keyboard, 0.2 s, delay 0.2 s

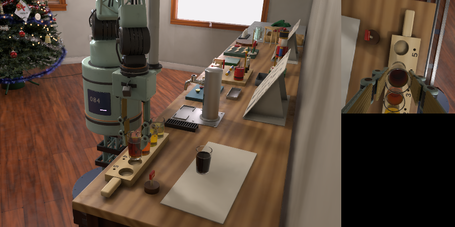R -100 573 1047, 0 100 0, -94 0 35, 51. Camera 1489, 1 41 91, 100 -4 0

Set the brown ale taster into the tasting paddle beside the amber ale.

> a1 f11 x6
